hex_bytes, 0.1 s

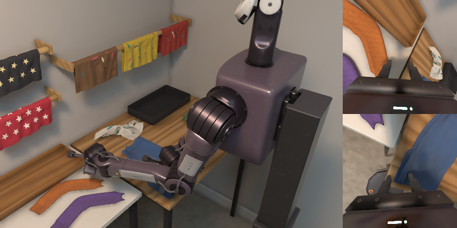R -8 951 939, -12 95 29, 19 -26 95, 48. L -318 944 1035, -27 79 55, 16 -53 83, 46. Base. Camera 1822, 1 54 84, 100 -3 0

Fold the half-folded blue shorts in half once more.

80080080080080080090D80080080080080080094982B79485C
